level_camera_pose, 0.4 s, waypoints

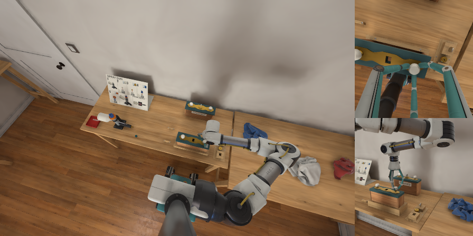R 208 1062 322, 0 100 0, 86 0 -52, 27, tips 0 -19 198, 18 11 199, -16 10 199. Base. Camera 1246, 0 89 45, 100 0 0
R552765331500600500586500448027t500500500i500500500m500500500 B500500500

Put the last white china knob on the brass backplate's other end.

R552767330500600500586500448012t500518494i475485490m525485489
